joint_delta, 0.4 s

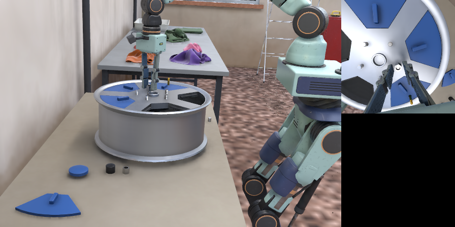R joints 24 49 40 90 -37 54 -26, 579 23 209, 0 0 -100, 81 -59 0, 30. Torso joints 384. Base. Camera 432 1375 567, 4 -94 -33, -100 -6 5

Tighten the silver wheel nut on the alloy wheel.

R536525560500443523201500
